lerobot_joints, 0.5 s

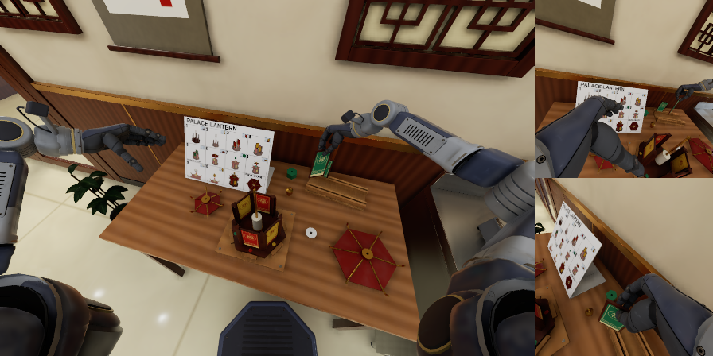R joints 45 87 -94 63 110 -51 1, 630 -204 269, -16 32 -93, 95 31 -6, 1, tips 15 38 124, 23 54 125, 6 53 125, -10 42 56, -22 41 51. L joints 76 67 -59 80 111 -81 8, 490 323 389, -11 -78 -62, -99 14 0, 96, tips 15 12 123, 21 -106 124, 4 -106 125, -13 -107 122, -28 -104 102. Torso joints 644. Base. Camera 111 1 740, 64 0 -77, 1 -100 0
{"right_j1.pos": 44.7, "right_j2.pos": 87.0, "right_j3.pos": -93.8, "right_j4.pos": 63.4, "right_j5.pos": 109.6, "right_j6.pos": -51.2, "right_j7.pos": 0.5, "right_grip.pos": 1, "right_thumb_x.pos": 15.1, "right_thumb_y.pos": 37.8, "right_thumb_z.pos": 123.7, "right_index_x.pos": 23.2, "right_index_y.pos": 53.8, "right_index_z.pos": 124.6, "right_middle_x.pos": 6.2, "right_middle_y.pos": 53.0, "right_middle_z.pos": 125.0, "right_ring_x.pos": -10.4, "right_ring_y.pos": 42.0, "right_ring_z.pos": 56.0, "right_little_x.pos": -21.8, "right_little_y.pos": 41.5, "right_little_z.pos": 51.3, "left_j1.pos": 76.3, "left_j2.pos": 66.9, "left_j3.pos": -58.5, "left_j4.pos": 79.6, "left_j5.pos": 111.4, "left_j6.pos": -81.3, "left_j7.pos": 8.0, "left_grip.pos": 100, "left_thumb_x.pos": 15.0, "left_thumb_y.pos": 12.0, "left_thumb_z.pos": 123.1, "left_index_x.pos": 21.1, "left_index_y.pos": -105.7, "left_index_z.pos": 124.2, "left_middle_x.pos": 4.0, "left_middle_y.pos": -106.2, "left_middle_z.pos": 125.3, "left_ring_x.pos": -12.5, "left_ring_y.pos": -106.9, "left_ring_z.pos": 121.5, "left_little_x.pos": -28.1, "left_little_y.pos": -104.4, "left_little_z.pos": 102.2, "t1.pos": 643.7, "forward.pos": 0.0, "left.pos": 0.0, "turn_left.pos": 0.0}

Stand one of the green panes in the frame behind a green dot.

{"right_j1.pos": 29.4, "right_j2.pos": 87.5, "right_j3.pos": -87.8, "right_j4.pos": 49.8, "right_j5.pos": 117.3, "right_j6.pos": -64.8, "right_j7.pos": -17.2, "right_grip.pos": 0, "right_thumb_x.pos": 15.9, "right_thumb_y.pos": 48.2, "right_thumb_z.pos": 120.1, "right_index_x.pos": 22.4, "right_index_y.pos": 49.5, "right_index_z.pos": 123.3, "right_middle_x.pos": 6.1, "right_middle_y.pos": 47.7, "right_middle_z.pos": 122.3, "right_ring_x.pos": -10.1, "right_ring_y.pos": 41.9, "right_ring_z.pos": 56.0, "right_little_x.pos": -21.3, "right_little_y.pos": 41.0, "right_little_z.pos": 51.7, "left_j1.pos": 76.3, "left_j2.pos": 67.0, "left_j3.pos": -58.5, "left_j4.pos": 79.6, "left_j5.pos": 111.4, "left_j6.pos": -81.3, "left_j7.pos": 8.1, "left_grip.pos": 100, "left_thumb_x.pos": 15.0, "left_thumb_y.pos": 11.9, "left_thumb_z.pos": 123.1, "left_index_x.pos": 21.1, "left_index_y.pos": -105.6, "left_index_z.pos": 124.2, "left_middle_x.pos": 4.0, "left_middle_y.pos": -106.2, "left_middle_z.pos": 125.3, "left_ring_x.pos": -12.6, "left_ring_y.pos": -106.9, "left_ring_z.pos": 121.5, "left_little_x.pos": -28.2, "left_little_y.pos": -104.4, "left_little_z.pos": 102.2, "t1.pos": 642.9, "forward.pos": -0.1, "left.pos": 0.0, "turn_left.pos": 0.0}
